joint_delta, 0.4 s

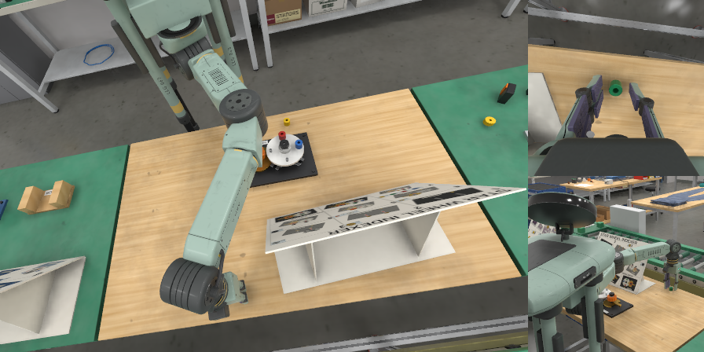R joints -11 97 91 52 84 94 151, 877 -177 28, 0 0 -100, -21 -98 0, 44. Torso joints 606. Base. Camera 989 -40 674, -49 10 -86, 42 89 -14

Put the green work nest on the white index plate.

R499499500501500499500460 B500500500
